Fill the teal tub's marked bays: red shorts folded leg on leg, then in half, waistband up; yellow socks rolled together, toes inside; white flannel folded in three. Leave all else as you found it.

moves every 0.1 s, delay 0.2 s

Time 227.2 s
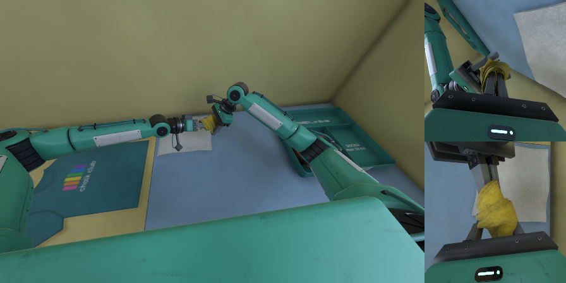C552 R500629368452587494466488593063e599609319 L498619366585537538447559560004e373577300 E492552

R509497504499500502500 L501494498501501501500
R512490504498500504500 L501488498503501502500
R517483505498500506500 L501481498506502503500
R521478507497500508503 L501476498508503503500
R518476505495499511500 L501473498510504503500
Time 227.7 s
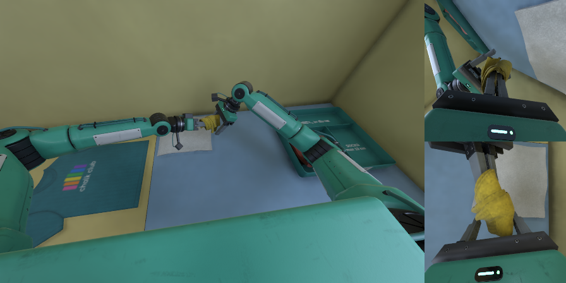C552 R504627370449586493467488594070e601609318 L499617366585538538447557562004e373575300 E492552

R513475502493499512500 L501472498512504503500
R510475500493498513495 L500472497513504502500
R509475499493498513493 L500472497514503501500
R508475498493498513500 L500472496514503501500
R507475498493497514500 L500472495514503502500
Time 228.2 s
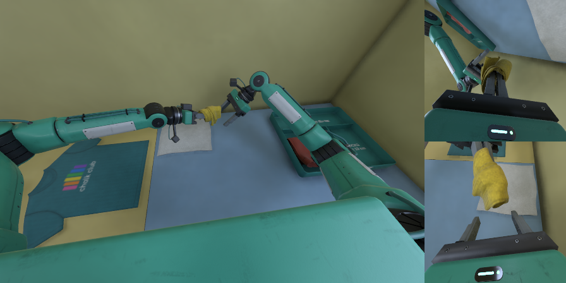C552 R513613373431570483468491594066e607608315 L498601366586533540449538577004e370569299 E492552

R507474497492497514500 L500472495514503502500
R506473496492498513500 L500473495514504501500
R506472495493498513500 L500472494514504501500
R506472494493498514497 L500472494514503502500
R505472493493498514500 L499473493514503502500
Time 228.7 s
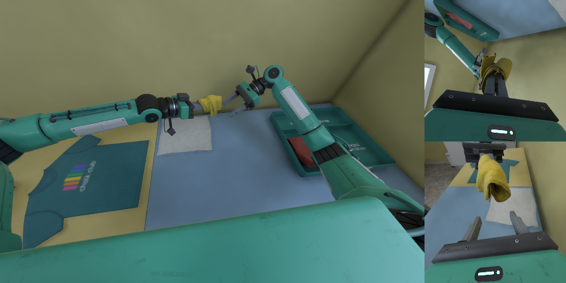C552 R517600372417549473466495594066e607610314 L498588364587525542453517587004e368565298 E492552

R504471492493497514500 L499473493514504501500
R504469491493497514500 L499472493514504501500
R504469490492498513497 L499473492513503501500
R503471489493498512500 L500475492512503501500
R502473489494498511500 L500478492511503501500
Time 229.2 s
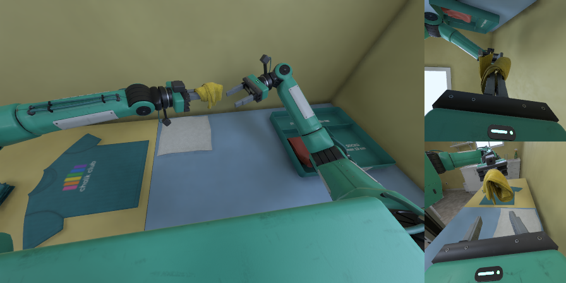C552 R520585368409522464463498593063e606613312 L497573362589516542459492591004e365557296 E492552

R502479491495498509500 L500483494509502501500
R501485493497499506500 L500488495507501501500
R500492496499500503500 L500493497
hold
R500499499
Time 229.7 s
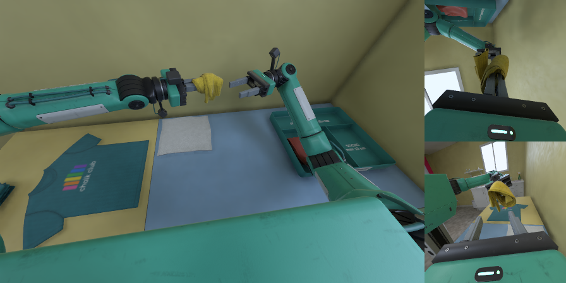C552 R521572364408501460460500592060e604616311 L497563359591510541463475589004e364551294 E492552

hold
L500499498
hold
hold
hold
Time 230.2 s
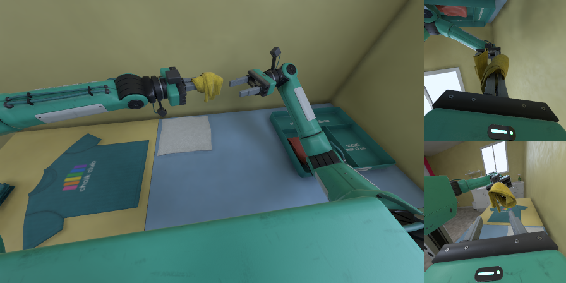C552 R521571364408500460460500592060e604616311 L497562359591510541463474589004e364550294 E492552

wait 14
L500499499509502504500
L500499499519503509500
L501499499530504514500
L500500498538504518500
L500499499541505519500
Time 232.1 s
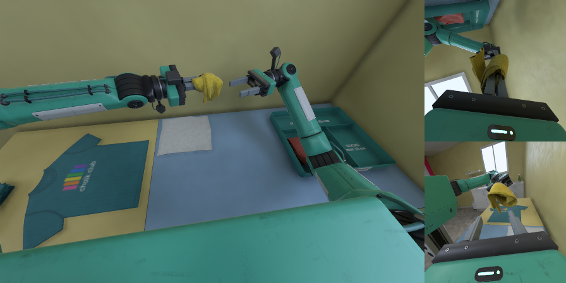C552 R521571364408500460460500592060e604616311 L497562359591511540469454583004e364546294 E492552

L500499499542505519500
L500499499542505519500
L500499499541505518500
L500498499542505518500
L500499498542504518500
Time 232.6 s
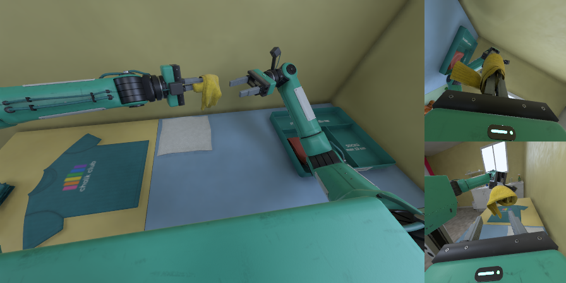C552 R521572364408500460460500592060e604616311 L497562359591511540501403524004e364546294 E492552

L499499498541504519500
L499499499541505519500
L500499499541505519500
L501499499542505519500
L500499499542505519500
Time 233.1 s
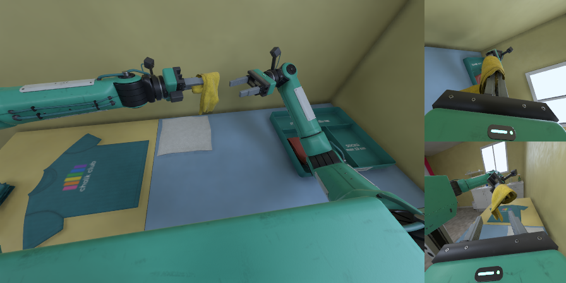C552 R521571364408500460460500592060e604616311 L496562359591511540533422446004e364546294 E492552

L500499499541505518500
L500499498541505518500
L500499499542505519500
L500499499542505519500
L500499499541505519500
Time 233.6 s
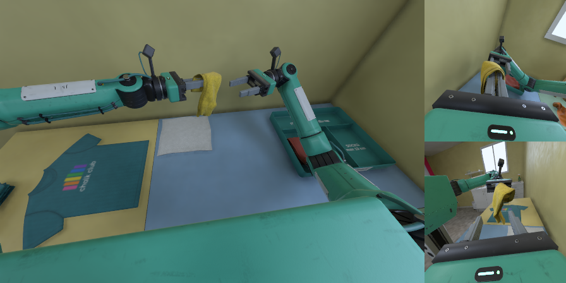C552 R521572364408500460460500592060e604616311 L497562359591510540540499408004e364546294 E492552

L500499499541505519500
L500499498541505519500
L500499498541505518500
L500499499541505518500
L499499499541505519500
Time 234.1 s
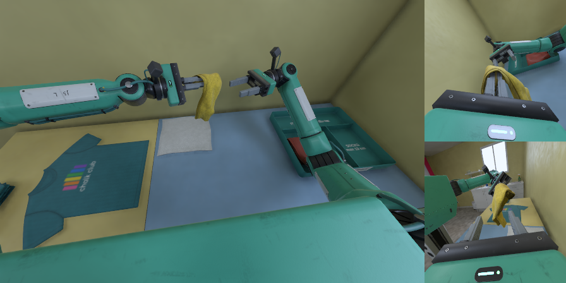C552 R521572364408500460460500592060e604616311 L497562359591511540518576438004e364546294 E492552

L500499499542505519500
L500499499542505519500
L500499498541504518500
L500499498541504518500
L501499498542505519500
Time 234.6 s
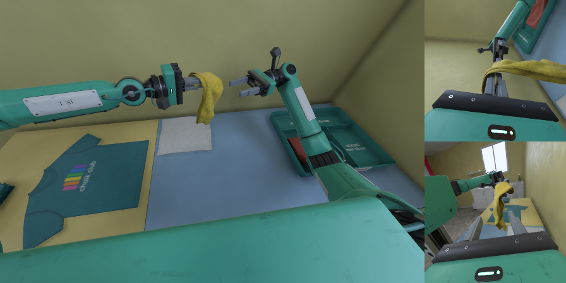C552 R521572364408500460460500592060e604616311 L496562359591511540480596521004e364547294 E492552

L501499498541505519500e499523502
L501499498541505519500e499523501
L501499498541505518500e502517501
L501499498539504517500e502501502
Re500500501 L501499498530503514500e502484501
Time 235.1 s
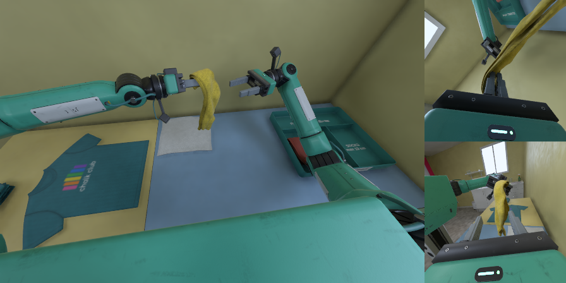C552 R521571364408500460460500592060e604616311 L496562359591511540460548578004e363553294 E492552

L502499497521502510500e504465502
L502499497514502507500
L501499498507501503500
Le503496502
hold
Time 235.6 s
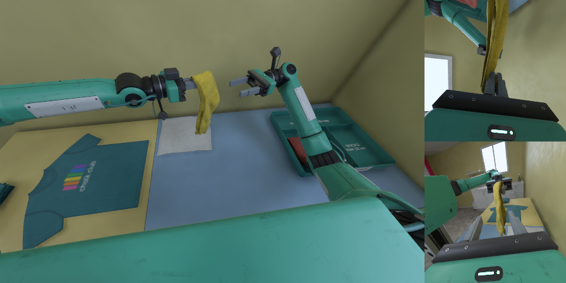C552 R521571364408500460460500592060e604616311 L496562359591511540460501592004e364544294 E492552

hold
hold
hold
hold
hold
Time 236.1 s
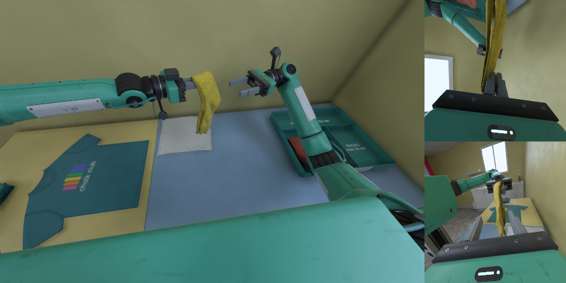C552 R521571364408500460460500592060e604616311 L496562359591511540460500592004e364544294 E492552

hold
hold
hold
hold
hold
